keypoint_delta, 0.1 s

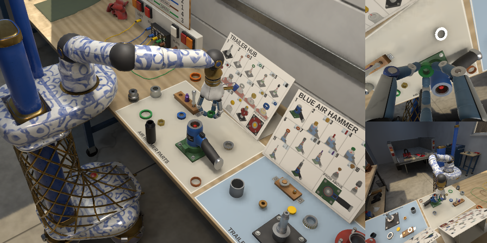R 120 1079 1220, 2 100 -1, -39 0 -92, 28, tips 0 -21 146, 19 11 147, -20 12 146. Base. Camera 1231, 0 68 73, 100 0 0

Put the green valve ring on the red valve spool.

R468477475493500488501500517t500509496i487493494m511493495 B500500500
